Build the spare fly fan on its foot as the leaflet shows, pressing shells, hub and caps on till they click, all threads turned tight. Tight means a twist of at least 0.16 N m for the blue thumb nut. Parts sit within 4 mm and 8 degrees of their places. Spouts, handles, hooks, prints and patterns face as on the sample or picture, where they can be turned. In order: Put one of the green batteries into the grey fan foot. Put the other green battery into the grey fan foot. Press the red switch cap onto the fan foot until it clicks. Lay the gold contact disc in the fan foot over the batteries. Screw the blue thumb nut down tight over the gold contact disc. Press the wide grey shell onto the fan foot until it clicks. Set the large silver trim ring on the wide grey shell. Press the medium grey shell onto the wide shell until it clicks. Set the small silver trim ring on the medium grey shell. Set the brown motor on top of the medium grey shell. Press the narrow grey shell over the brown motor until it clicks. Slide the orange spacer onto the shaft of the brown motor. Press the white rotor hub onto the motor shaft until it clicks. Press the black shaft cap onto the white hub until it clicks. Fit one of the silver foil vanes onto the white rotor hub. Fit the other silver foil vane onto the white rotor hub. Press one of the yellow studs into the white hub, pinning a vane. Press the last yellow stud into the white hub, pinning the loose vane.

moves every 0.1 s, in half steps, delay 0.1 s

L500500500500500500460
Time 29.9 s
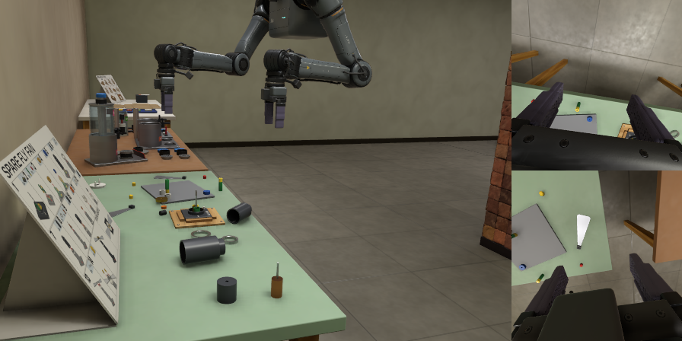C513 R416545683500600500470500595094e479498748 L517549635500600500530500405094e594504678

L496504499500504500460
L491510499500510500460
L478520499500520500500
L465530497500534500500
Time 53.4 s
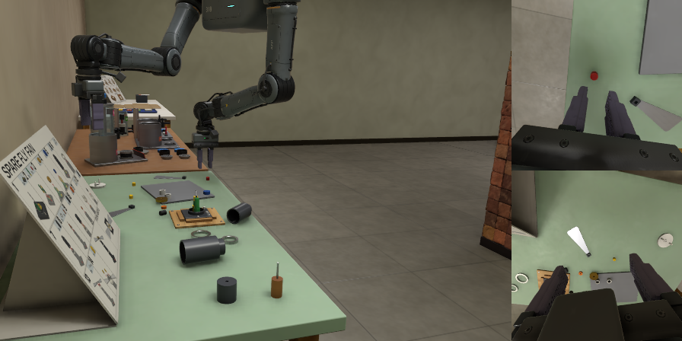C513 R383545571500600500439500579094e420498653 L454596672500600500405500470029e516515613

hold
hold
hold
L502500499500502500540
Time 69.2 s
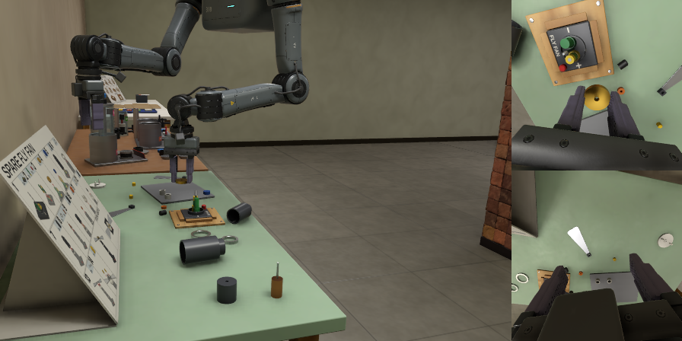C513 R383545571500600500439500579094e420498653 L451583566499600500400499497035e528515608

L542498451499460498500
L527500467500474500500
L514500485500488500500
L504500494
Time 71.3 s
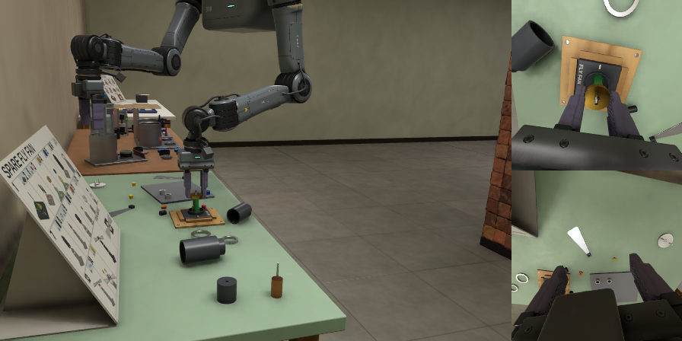C513 R383545571500600500439500579094e420498653 L460591556500600501404500471034e530514607

hold
hold
L500502500500500500510
hold
hold
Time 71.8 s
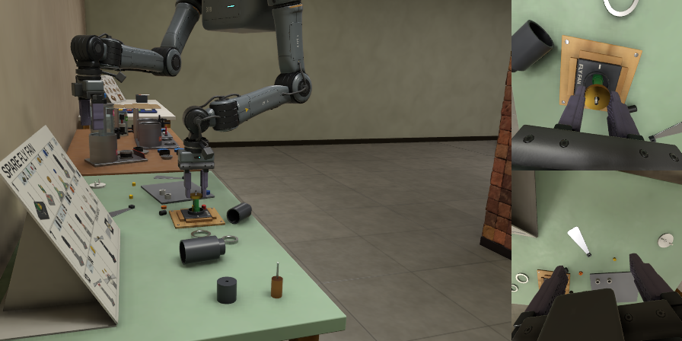C513 R383545571500600500439500579094e420498653 L460591556499600501404500471034e530515607

hold
hold
L500494500
L500488500
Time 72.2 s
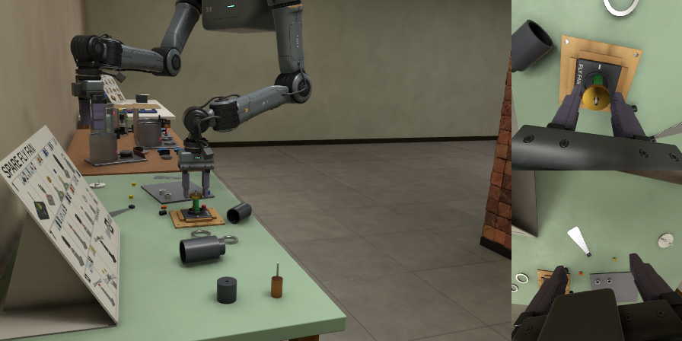C513 R383545571500600500439500579094e420498653 L460591556499600501404500471044e530515607

L500478500
L501468504500498500500
L501466515500490500500
L500470525500480500500
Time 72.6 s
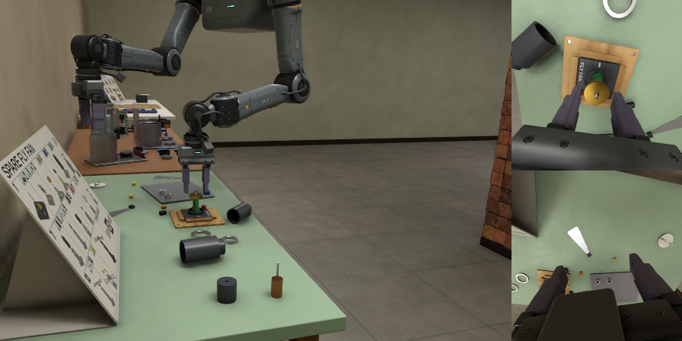C513 R383545571500600500439500579094e420498653 L460586556499600501405500470044e529514610

L500480542500468500500
L503492556501458497500
L504502566501450497500
L502508571500444500500
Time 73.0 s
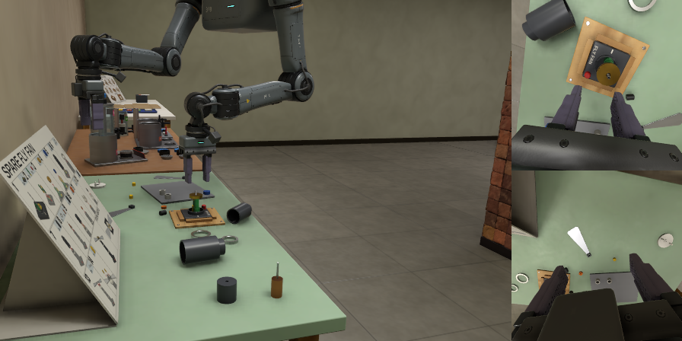C513 R383545571500600500439500579094e420498653 L460581567500600501417500445044e536513615

L502516573500442500500
L502520573500442500500
L502522571500442500500
L502522571500442500500
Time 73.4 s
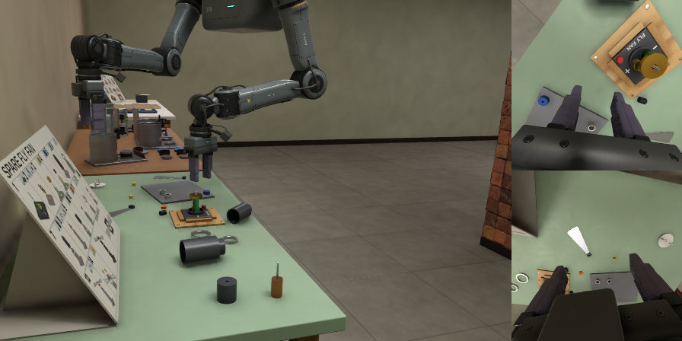C513 R383545571500600500439500579094e420498653 L461585583500600500448500414044e545510612

L502524571500442500500
L502524571500444500500e505498496
L502522571500444500500e498500505
L502522571500444500500
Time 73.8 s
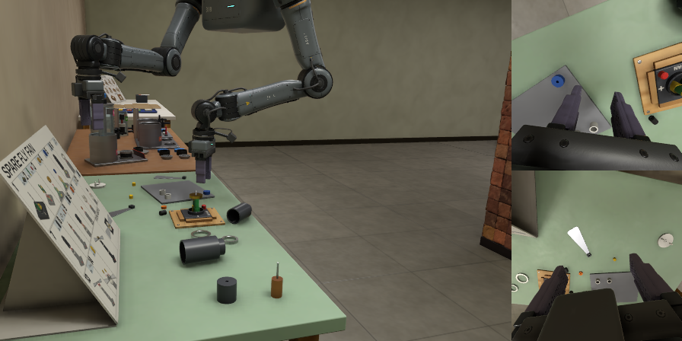C513 R383545571500600500439500579094e420498653 L461590599500600500490500401044e547510611

L502520561500450500500
L503516550500458500500
L502510535500472500500
L499506522500484500500
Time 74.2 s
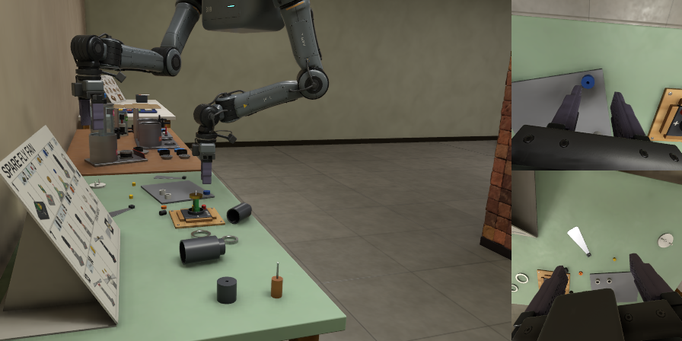C513 R383545571500600500439500579094e420498653 L462594612500600500525500403044e545510614

L499504509500492500500
hold
hold
hold
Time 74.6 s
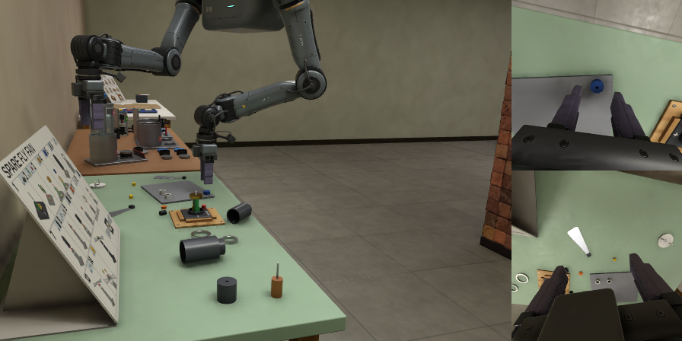C513 R383545571500600500439500579094e420498653 L462595614500600500530500405044e544510615

L500506500500500500495
L500514500
L500526500
L502536499
L500534500
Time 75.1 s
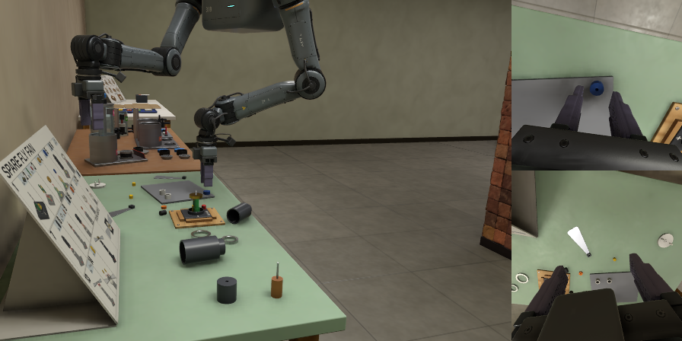C513 R383545571500600500439500579094e420498653 L462599613500600500530500405039e543510618

L500528500
L500518500
L502510499
hold
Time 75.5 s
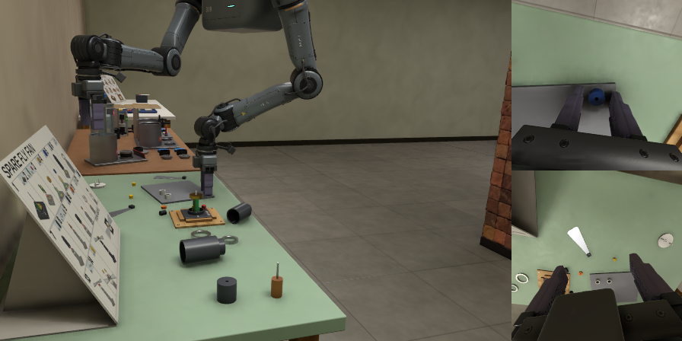C513 R383545571500600500439500579094e420498653 L462605613500600500530500405039e541510620

hold
hold
L500500500502500499461
hold
L498500501500500500500
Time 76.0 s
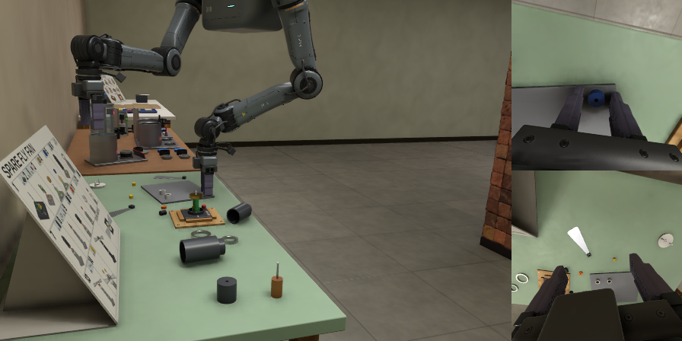C513 R383545571500600500439500579094e420498653 L462605613500600500530500405039e541510620

hold
hold
hold
hold
